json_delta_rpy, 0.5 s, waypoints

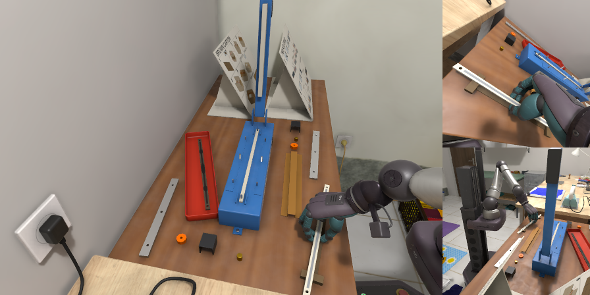R 394 -53 22, 1 0 -100, 91 -41 1, 13, tips 15 33 125, 24 60 126, 7 61 125, -10 40 66, -22 39 59. Base. Camera 607 360 596, 1 -81 -59, -100 1 -4

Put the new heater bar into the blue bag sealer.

{"arm": {"position": {"x": 0.1, "y": 0.0, "z": 0.1}, "grip": 0.00, "thumb": {"thumb_x": 1.8, "thumb_y": 22.3, "thumb_z": -8.3}, "index": {"index_x": -1.4, "index_y": -12.0, "index_z": -4.2}, "middle": {"middle_x": -0.8, "middle_y": -9.7, "middle_z": -4.4}, "ring": {"ring_x": 0.0, "ring_y": 0.0, "ring_z": -3.0}, "little": {"little_x": 1.0, "little_y": 1.0, "little_z": -3.0}}, "base": {"forward": 0.0, "left": 0.2, "turn_left": 0.0}}
